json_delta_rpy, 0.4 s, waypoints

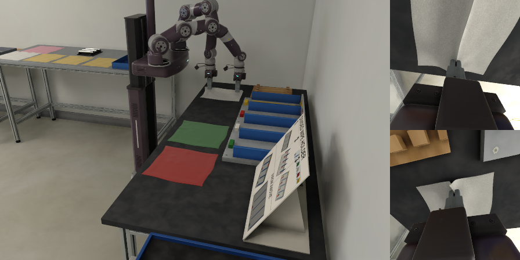R 481 92 879, -1 0 -100, 0 -100 0, 2. L 297 94 881, 1 0 -100, 0 -100 0, 2. Base. Camera 754 -1917 1567, -24 87 -44, 96 27 0

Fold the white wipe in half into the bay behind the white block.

{"right": {"position": {"x": -0.2, "y": -0.5, "z": 47.9}, "rotation": {"roll": 0.0, "pitch": 0.0, "yaw": -0.5}, "grip": 0.01}, "left": {"position": {"x": -0.4, "y": 0.6, "z": 47.7}, "rotation": {"roll": 0.0, "pitch": 0.4, "yaw": 0.1}, "grip": 0.00}, "base": {"forward": -0.2, "left": 0.1, "turn_left": 0.0}}
